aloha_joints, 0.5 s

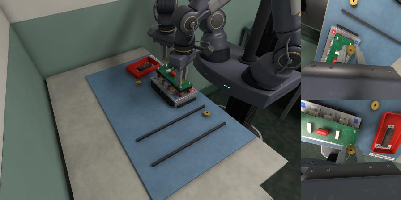R joints 19 24 47 111 -39 67 -151, 389 -138 136, 0 0 -100, 32 -95 0, 22. L joints -61 42 -47 95 12 61 125, 436 30 134, 0 0 -100, 94 34 0, 22. Torso joints 454. Base. Camera 804 458 551, -34 -65 -68, -85 52 -6
[-1.070, 0.739, -0.813, 1.662, 0.211, 1.063, 2.177, 0.20, 0.328, 0.425, 0.824, 1.944, -0.683, 1.178, -2.638, 0.20, 0.454, 0.000, 0.000, 0.000]

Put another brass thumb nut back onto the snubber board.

[-1.070, 0.747, -0.814, 1.669, 0.218, 1.053, 2.195, 0.00, 0.328, 0.430, 0.819, 1.955, -0.686, 1.167, -2.673, 0.00, 0.453, 0.000, 0.000, 0.000]
